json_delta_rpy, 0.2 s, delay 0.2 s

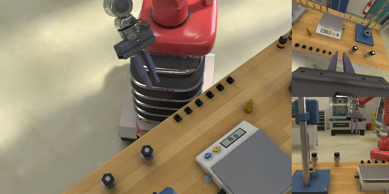R 508 -10 1064, 51 43 -74, 74 -66 13, 20. Camera 1229 110 2255, -48 -10 -87, -13 99 -4

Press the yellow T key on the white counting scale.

{"arm": {"position": {"x": 17.0, "y": 38.9, "z": -13.9}, "rotation": {"roll": -1.1, "pitch": 2.7, "yaw": -0.9}, "grip": 0.00}}
